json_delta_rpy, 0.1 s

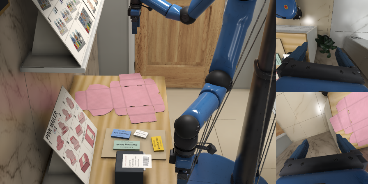R 575 -354 263, 0 0 -100, 0 100 0, 94. L 255 700 166, 0 0 -100, 0 100 0, 94. Base. Camera 280 1581 1061, 12 -84 -53, -99 -15 1

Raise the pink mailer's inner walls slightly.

{"left": {"position": {"x": -0.3, "y": -0.2, "z": 0.3}}, "base": {"forward": -2.3, "left": -24.3, "turn_left": 2.0}}
